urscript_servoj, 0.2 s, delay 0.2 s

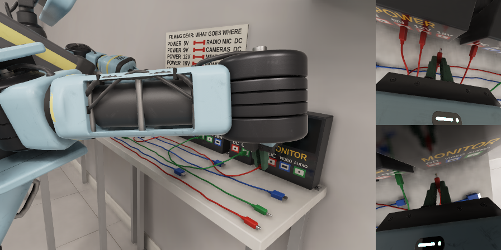R joints 136 59 -111 100 -99 65 -135, 594 -357 46, 39 -1 -92, -2 -100 0, 11. L joints 138 31 -113 100 -98 66 -109, 594 144 48, 38 0 -93, 0 -100 0, 11. Torso joints 380. Base. Camera 18 -664 309, 66 71 -25, 74 -67 5
servoj([2.3704, 1.0342, -1.9383, 1.7508, -1.7226, 1.1382, -2.3630]) # right
rq_move(230) # right
servoj([2.4057, 0.5386, -1.9788, 1.7412, -1.7053, 1.1454, -1.8995]) # left
rq_move(230) # left
set_torso([0.380])
set_base([0.000, 0.000, 0.0000])

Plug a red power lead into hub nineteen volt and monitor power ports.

servoj([2.3690, 1.0132, -1.9325, 1.7136, -1.7065, 1.1474, -2.3845]) # right
rq_move(255) # right
servoj([2.4004, 0.5202, -1.9755, 1.6908, -1.6933, 1.1524, -1.9361]) # left
rq_move(255) # left
set_base([0.000, 0.000, -0.0001])
